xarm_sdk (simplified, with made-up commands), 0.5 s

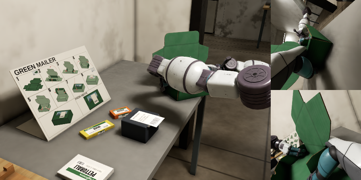R 821 -119 31, 19 88 -44, 97 -11 20, 103, tips 22 -6 153, 30 118 155, 5 118 154. L 941 50 31, 54 -40 -74, 61 80 1, 4, tips 22 -60 150, 29 -83 153, 6 -84 153. Base. Camera 482 1243 596, 42 -80 -42, -88 -47 0
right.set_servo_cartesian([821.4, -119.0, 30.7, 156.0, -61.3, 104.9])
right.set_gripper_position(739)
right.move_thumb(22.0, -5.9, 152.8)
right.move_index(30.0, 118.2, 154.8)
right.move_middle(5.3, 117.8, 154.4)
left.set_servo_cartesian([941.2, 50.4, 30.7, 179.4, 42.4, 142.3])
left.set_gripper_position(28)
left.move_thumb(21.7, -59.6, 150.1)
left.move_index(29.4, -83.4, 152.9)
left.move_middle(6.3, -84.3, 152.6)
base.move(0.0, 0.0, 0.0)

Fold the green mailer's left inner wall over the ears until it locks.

right.set_servo_cartesian([823.1, -115.7, 22.8, 152.9, -59.9, 107.2])
right.set_gripper_position(613)
right.move_thumb(6.0, 7.3, 152.9)
right.move_index(30.0, 117.7, 154.7)
right.move_middle(5.3, 117.6, 154.4)
left.set_servo_cartesian([938.9, 46.3, 21.7, 179.4, 48.1, 141.7])
left.set_gripper_position(0)
left.move_thumb(22.7, -67.2, 147.6)
left.move_index(29.4, -82.3, 153.0)
left.move_middle(6.0, -82.1, 151.9)
base.move(-0.1, 0.1, 0.0)
